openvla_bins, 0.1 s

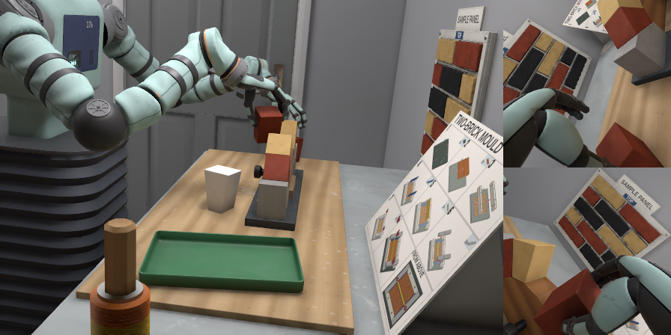R 35 -108 1139, 19 91 37, 96 -26 14, 46, tips 13 10 105, 17 68 105, 3 69 105. L 110 -120 1499, 27 94 22, -67 2 74, 74, tips 12 4 105, 18 -83 106, 3 -82 105. Base. Camera 1268, 6 -96 -27

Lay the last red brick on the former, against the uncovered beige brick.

133 130 124 130 142 133 97 128 129 128 128 128 128 128 128 128 128 128 128 128 128 128 232 128 128 128 128 128 128 128 128 128 128 128 128
